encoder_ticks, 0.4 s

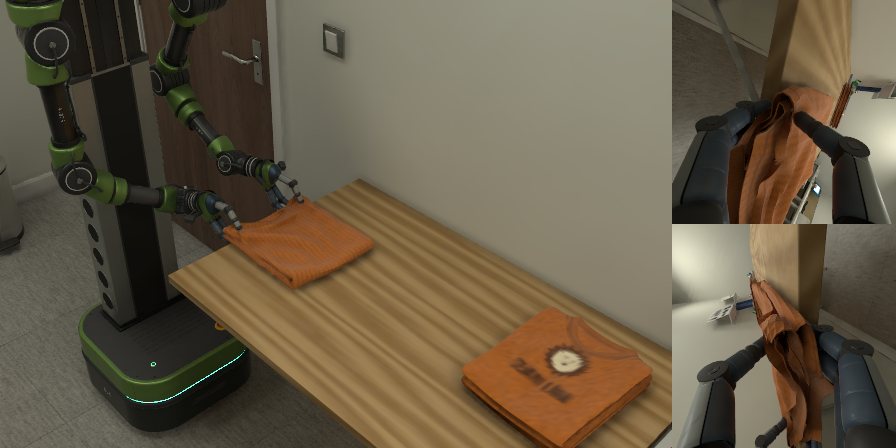R joints -76 -6 68 -121 -88 -58, 380 69 801, 97 7 -25, -25 -2 -97, 23, tips 0 -20 145, 12 22 147, -12 20 147. L joints 1 -39 104 -156 -35 -22, 385 281 799, 81 21 -54, 52 14 84, 31, tips 0 19 146, 12 -20 147, -12 -37 147. Torso joints 615. Base. Camera 1899 -969 2109, -60 56 -58, 68 73 0
1180,1978,2826,674,1051,1393,23,0,-20,145,12,22,147,-12,20,147,2063,1605,3226,273,1649,1802,31,0,19,146,12,-20,147,-12,-37,147,615,0,0,2048

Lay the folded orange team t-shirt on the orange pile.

1178,1984,2804,675,1041,1404,8,0,-12,145,12,13,146,-12,12,147,2054,1605,3215,283,1637,1795,19,0,11,146,12,-11,147,-12,-37,147,615,0,0,2048
